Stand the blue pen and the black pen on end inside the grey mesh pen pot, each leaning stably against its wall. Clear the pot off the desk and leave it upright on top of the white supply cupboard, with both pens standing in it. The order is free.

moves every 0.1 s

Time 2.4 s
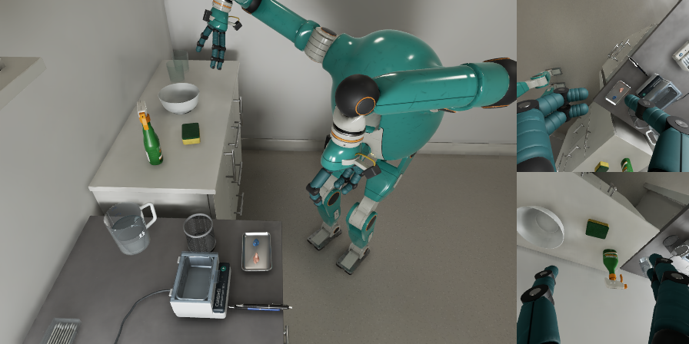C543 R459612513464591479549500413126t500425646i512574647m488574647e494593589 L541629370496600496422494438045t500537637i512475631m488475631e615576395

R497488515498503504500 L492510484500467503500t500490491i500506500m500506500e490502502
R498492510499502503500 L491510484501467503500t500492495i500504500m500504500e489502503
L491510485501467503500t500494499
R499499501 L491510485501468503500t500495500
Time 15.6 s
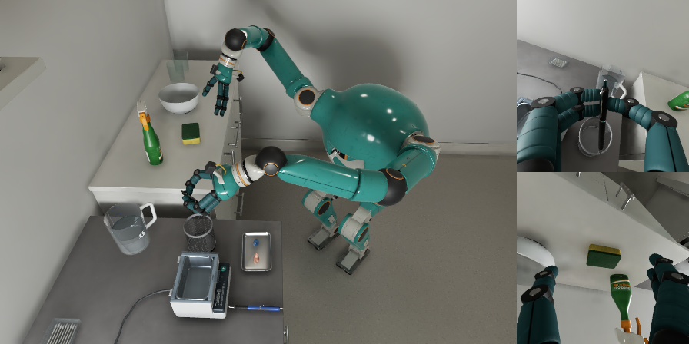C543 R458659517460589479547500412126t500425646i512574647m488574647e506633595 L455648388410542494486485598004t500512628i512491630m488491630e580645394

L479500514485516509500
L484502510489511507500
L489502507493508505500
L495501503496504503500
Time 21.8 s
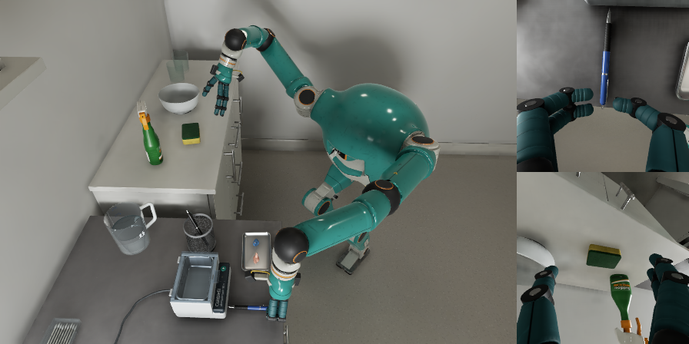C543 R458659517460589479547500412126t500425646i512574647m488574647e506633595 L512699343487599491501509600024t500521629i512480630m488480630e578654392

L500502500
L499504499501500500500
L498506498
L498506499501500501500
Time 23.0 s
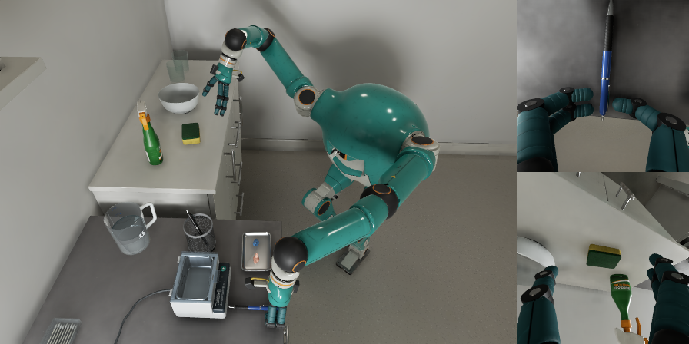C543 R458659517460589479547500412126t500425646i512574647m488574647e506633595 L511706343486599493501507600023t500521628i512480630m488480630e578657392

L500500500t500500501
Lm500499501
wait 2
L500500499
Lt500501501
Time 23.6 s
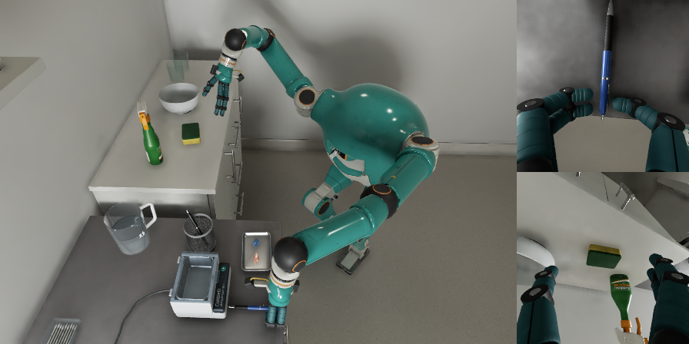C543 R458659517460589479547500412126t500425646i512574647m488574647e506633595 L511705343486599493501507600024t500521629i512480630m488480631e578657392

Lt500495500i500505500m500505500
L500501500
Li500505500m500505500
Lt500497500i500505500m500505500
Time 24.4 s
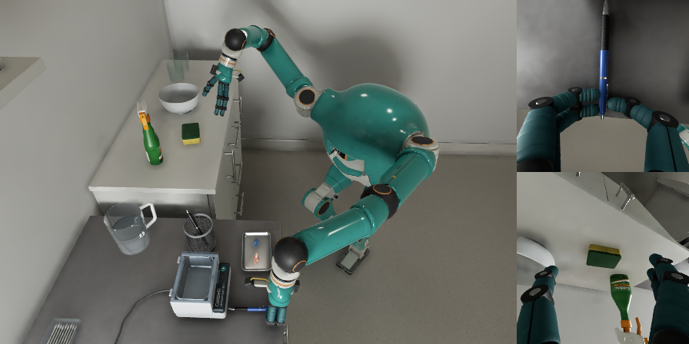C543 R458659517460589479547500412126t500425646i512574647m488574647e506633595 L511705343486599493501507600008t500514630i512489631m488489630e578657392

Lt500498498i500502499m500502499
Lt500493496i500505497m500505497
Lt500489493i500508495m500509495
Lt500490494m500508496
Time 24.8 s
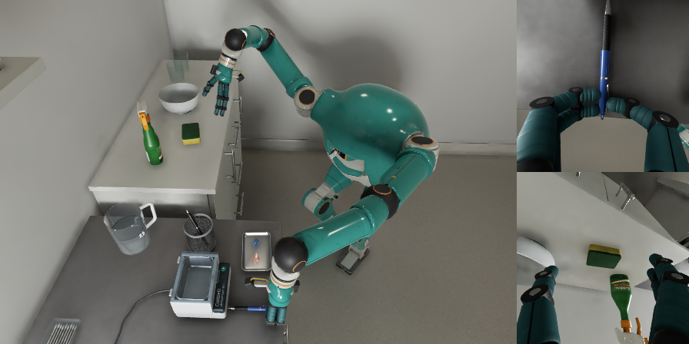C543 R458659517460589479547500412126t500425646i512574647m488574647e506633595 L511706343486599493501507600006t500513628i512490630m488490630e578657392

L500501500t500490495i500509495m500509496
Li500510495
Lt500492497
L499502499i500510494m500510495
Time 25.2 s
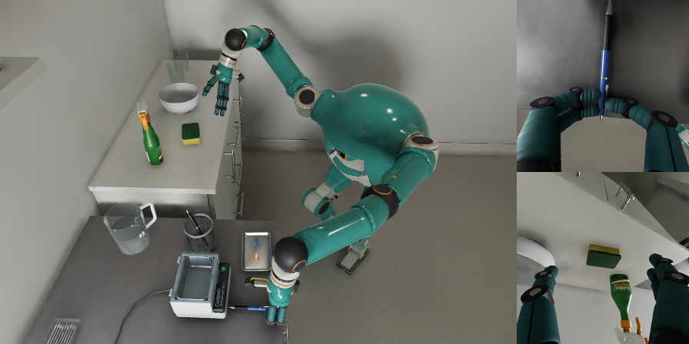C543 R458659517460589479547500412126t500425646i512574647m488574647e506633595 L511705343486599493501507600004t500511627i512490631m488490630e578657392

hold
hold
L501498500
L503494500500500501500
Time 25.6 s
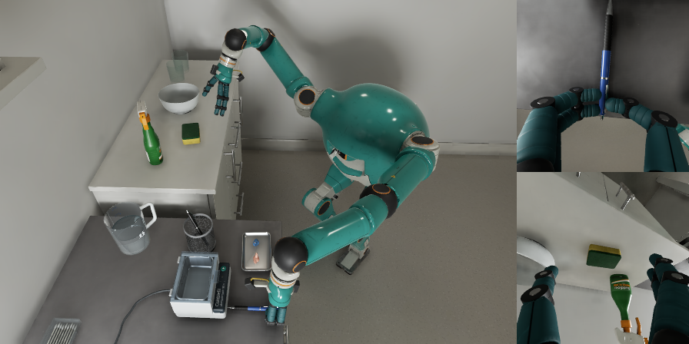C543 R458659517460589479547500412126t500425646i512574647m488574647e506633595 L511705343486599493501507600004t500512627i512490631m488490630e578657392

L505487500499500502500
L506480502499498504500
L503471507500491506500
L500467510501485508500
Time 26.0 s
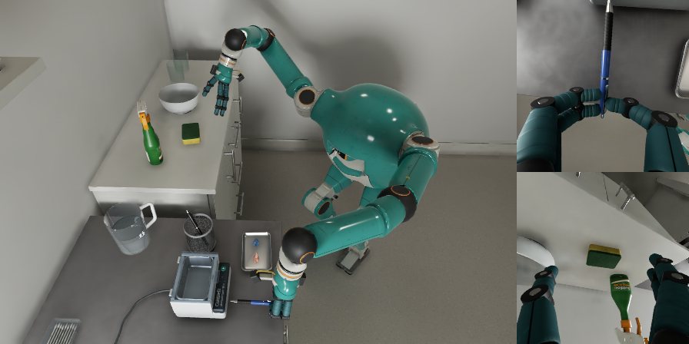C543 R458659517460589479547500412126t500425646i512574647m488574647e506633595 L513699343482598491498509600004t500512628i512490631m488491630e587652386

L499478508501489506500
hold
hold
L500500500
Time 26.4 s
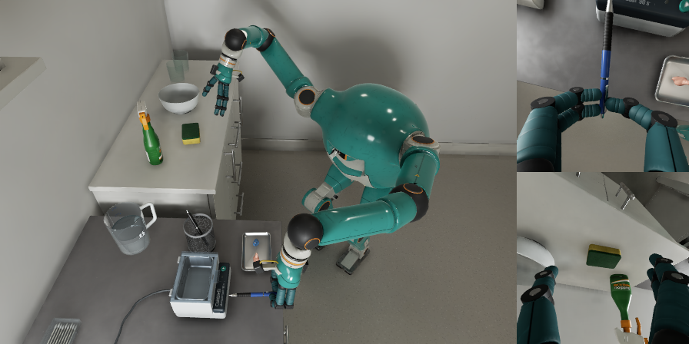C543 R458659517460589479547500412126t500425646i512574647m488574647e506633595 L512691346477597489485507599004t500512628i512490631m488491630e591649385

L500500501500500499500
L500504506501500496500
L500509512503500492500
L500514517505500489500
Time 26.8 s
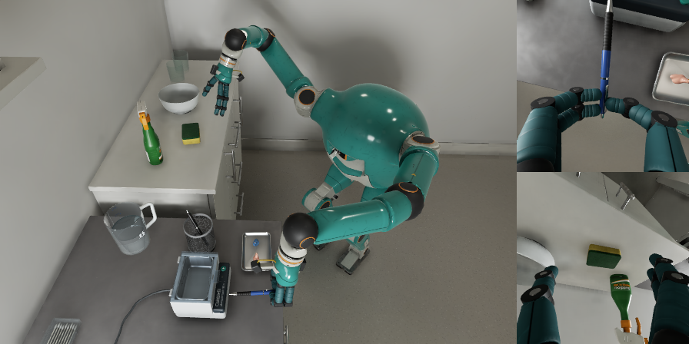C543 R458659517460589479547500412126t500425646i512574647m488574647e506633595 L513693349483598492485506599004t500512628i512491631m488491630e588650386

L500518519506501487500
L500521515505501489500
L500521510503500492500
L501517504
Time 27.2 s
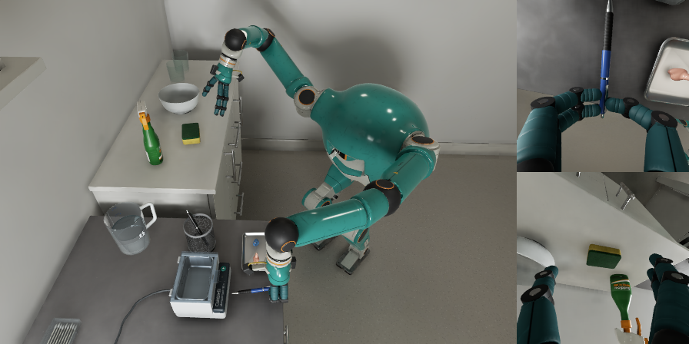C543 R458659517460589479547500412126t500425646i512574647m488574647e506633595 L513701355497600499486501599004t500512628i512491631m488491630e578654393

L501512502501500498500t500493497i500510493m500509494
hold
hold
L499500500
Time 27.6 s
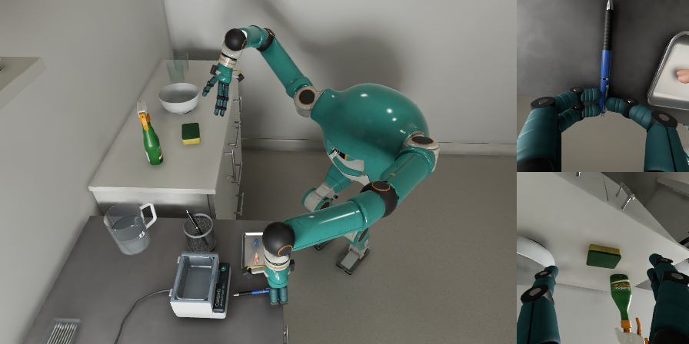C543 R458659517460589479547500412126t500425646i512574647m488574647e506633595 L513705356500600500486500599004t500512628i512491630m488491630e577655393

hold
hold
Lt500494498i500508495m500507496
Lt500498499i500503498m500502498
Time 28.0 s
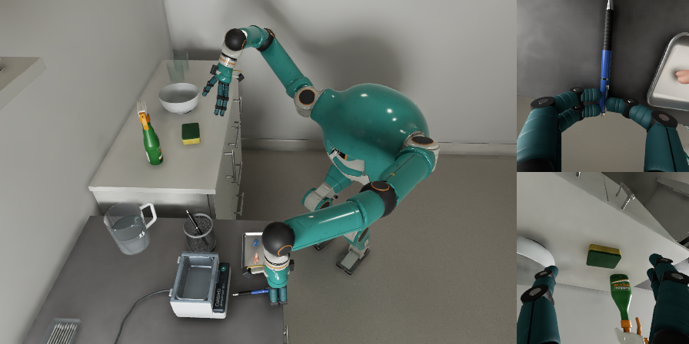C543 R458659517460589479547500412126t500425646i512574647m488574647e506633595 L513705356500600500486500599004t500512628i512491630m488491630e577656393

Lt500501500i500499500m500499500
Lt500502500i500498500m500498500
Lt500504500i500496500m500496500
L500501500t500505500i500495500m500495500
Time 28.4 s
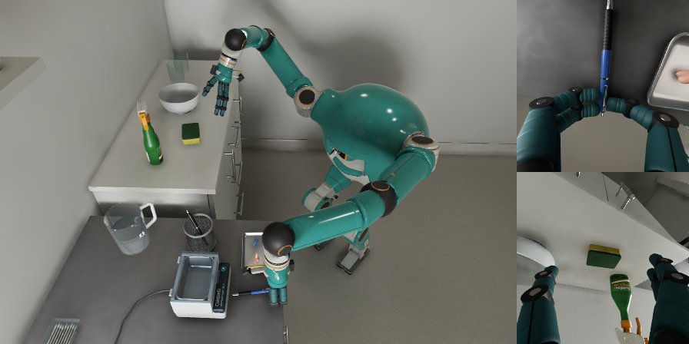C543 R458659517460589479547500412126t500425646i512574647m488574647e506633595 L513705356500600500486500599007t500514628i512489630m488489630e577656393

L500502500i500494500m500494500
L500503500t500503501
L500503500
L500503500
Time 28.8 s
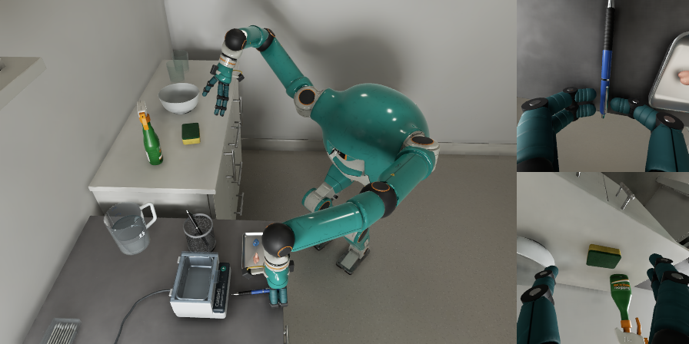C543 R458659517460589479547500412126t500425646i512574647m488574647e506633595 L513706356500600500486500599017t500518629i512484630m488484630e577656393

L500504500
L500500500i500499501m500499501
hold
Li500499501
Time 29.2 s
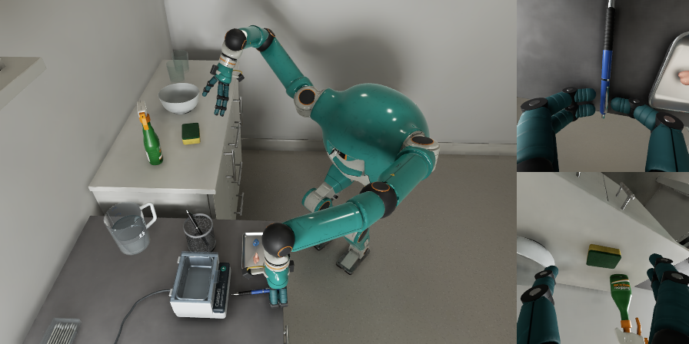C543 R458659517460589479547500412126t500425646i512574647m488574647e506633595 L513706356500600500486500599019t500519629i512483631m488483631e577656393

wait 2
Li500499500
Lt500499500i500500501m500501500
L499501500t500495500i500505500m500505500
L497501499t500495500
Lt500496500i500505500m500505500
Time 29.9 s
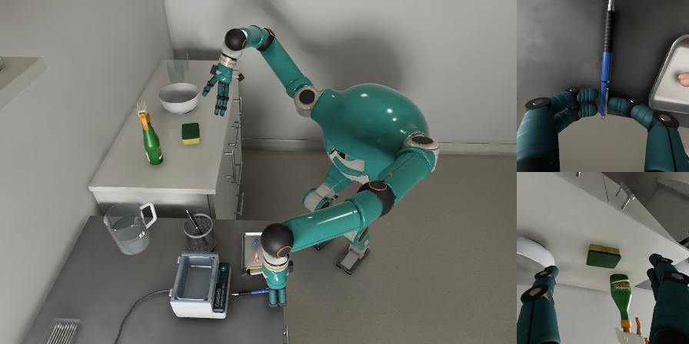C543 R458659517460589479547500412126t500425646i512574647m488574647e506633595 L512706356500600500486500599010t500515629i512487630m488487630e576656394

Lt500497500i500505500m500505500
Lt500497500i500505500m500505500
Lt500499500i500505500m500505500
L499501500t500499498i500501499m500501499
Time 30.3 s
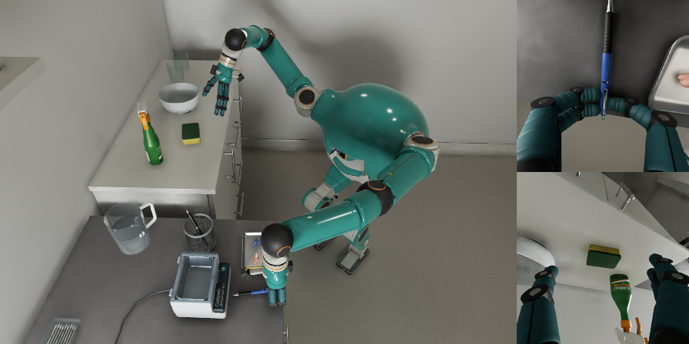C543 R458659517460589479547500412126t500425646i512574647m488574647e506633595 L512706355500600500486500599005t500514630i512491631m488491631e575656394

Lt500494496i500504497m500504497
Lt500490493i500507495m500507495
L500501500t500490494
Lt500490495i500508496m500508496
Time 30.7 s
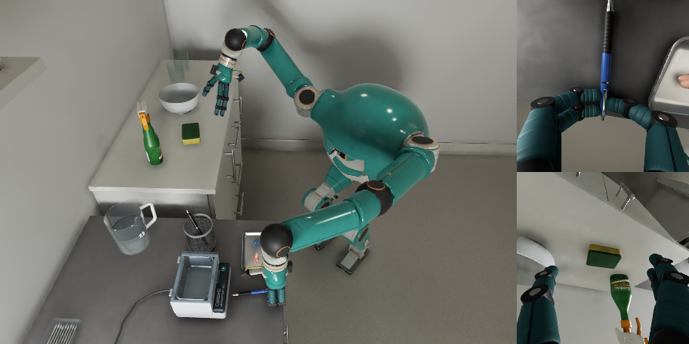C543 R458659517460589479547500412126t500425646i512574647m488574647e506633595 L512706356500600500486500599003t500511628i512491630m488491630e575656395

hold
Li500509496m500509496
hold
L500500500
L501498500
L502495500500500502500
L503489501499499503500
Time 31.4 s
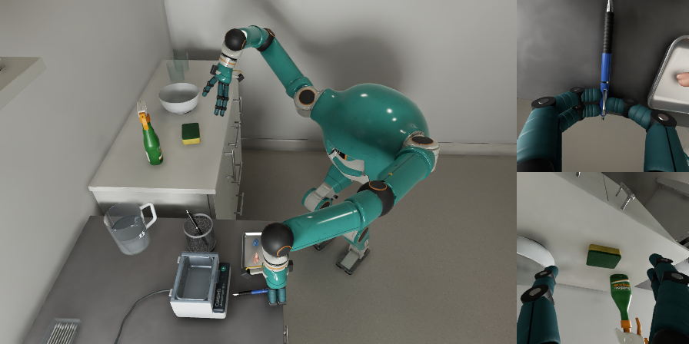C543 R458659517460589479547500412126t500425646i512574647m488574647e506633595 L512705356499600500486500599003t500511628i512491630m488491630e577656393

L505482501499499504500
L503474503498495506500
L500465506498488508500
L495458511499480510500
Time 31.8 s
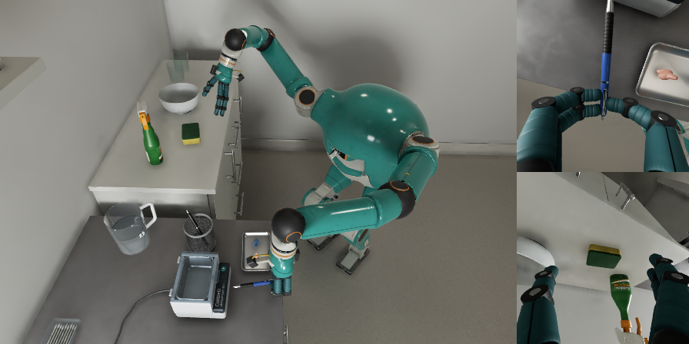C543 R458659517460589479547500412126t500425646i512574647m488574647e506633595 L513696357492600497480502598003t500511628i512491630m488491630e586649388

L490454514501474513500
L485456514503472514500
L483461513505471514500
L480468514507471515500
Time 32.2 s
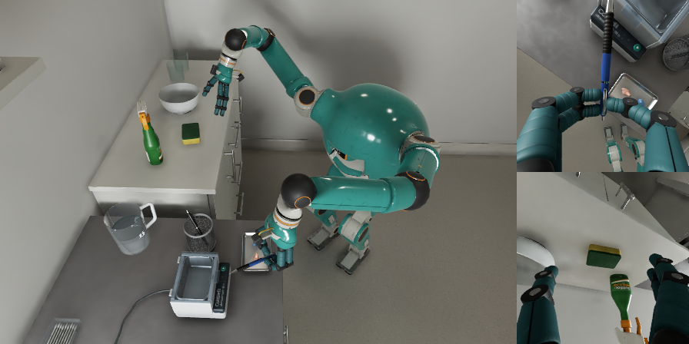C543 R458659517460589479547500412126t500425646i512574647m488574647e506633595 L507675363473596492440490580003t500511628i512491630m488491630e591641388

L480473513509472515500
L478477512512472515500
L477481512513473515500
L476483512514474514500
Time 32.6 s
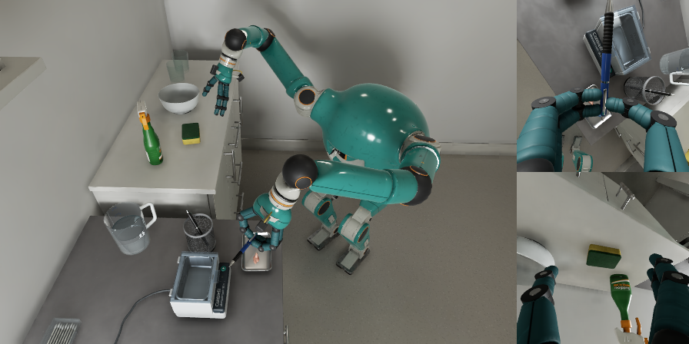C543 R458659517460589479547500412126t500425646i512574647m488574647e506633595 L497664368455589491419463545003t500511628i512491630m488491630e591638389

L475484512516475514500
L474486512518476514500
L474488511520477514500
L474489511522478514500
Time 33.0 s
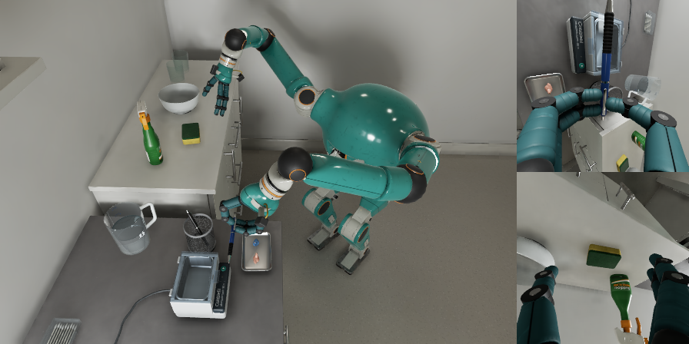C543 R458659517460589479547500412126t500425646i512574647m488574647e506633595 L485658373439579495420439502003t500511628i512491630m488491630e588639390

L475490510522479513500
L475490510523480512500e493501504
L474491510525482511500
L474491511526483511500
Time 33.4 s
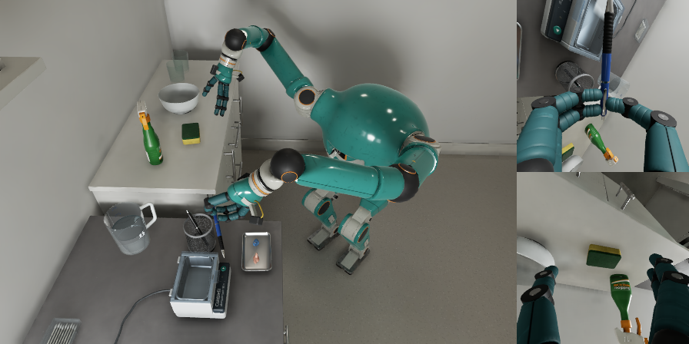C543 R458659517460589479547500412126t500425646i512574647m488574647e506633595 L473653378426568501439434457003t500511628i512491630m488491630e584640392

L474492511527484511500
L475492510528485510500
L475492510529487509500
L475494511530488508500
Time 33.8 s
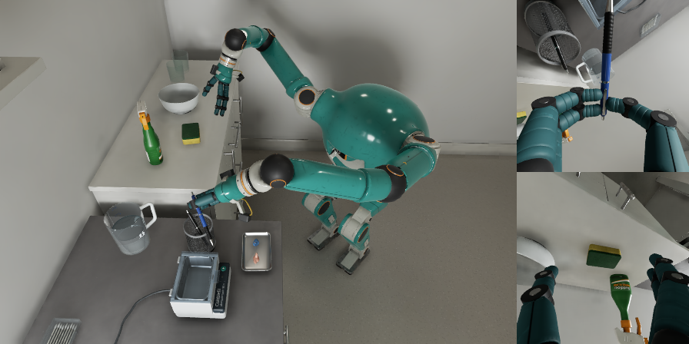C543 R458659517460589479547500412126t500425646i512574647m488574647e506633595 L462649383416553509462453421003t500511628i512491630m488491630e579644395

L475496511530489507500
L478499510528492506500
L481502509525494505500
L485502507520495504500
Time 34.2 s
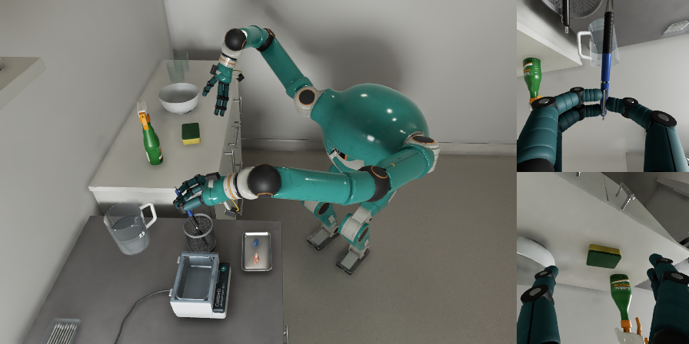C543 R458659517460589479547500412126t500425646i512574647m488574647e506633595 L452648388410539517477488403003t500511628i512491630m488491630e572649400

L490502505513497503500
L495502503507499502500t500491496i500509494m500509494
L498500501
hold
